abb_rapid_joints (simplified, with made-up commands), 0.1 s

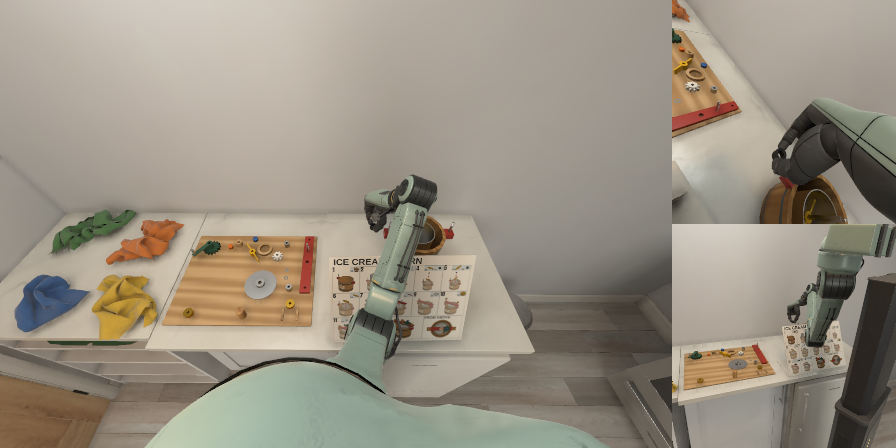R joints 49 31 99 27 -102 -34, 550 -384 242, 0 1 -100, 100 -5 0, 6, tips 20 38 148, 22 72 150, 8 54 76, -13 51 68. Torso joints 804. Base. Head -25 49. Camera 101 -34 872, 60 -28 -75, -43 -90 0
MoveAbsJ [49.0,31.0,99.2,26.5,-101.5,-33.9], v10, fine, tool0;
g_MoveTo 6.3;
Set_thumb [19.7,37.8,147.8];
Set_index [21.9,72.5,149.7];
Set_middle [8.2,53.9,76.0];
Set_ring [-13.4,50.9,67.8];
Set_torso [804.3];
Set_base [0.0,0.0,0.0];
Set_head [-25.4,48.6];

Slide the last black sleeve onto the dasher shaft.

MoveAbsJ [52.6,35.1,95.0,26.3,-100.9,-34.5], v400, fine, tool0;
g_MoveTo 0.0;
Set_thumb [20.4,45.7,145.7];
Set_index [23.0,64.3,147.3];
Set_middle [8.2,53.9,75.9];
Set_ring [-13.4,50.5,68.2];
Set_head [-25.3,48.6];
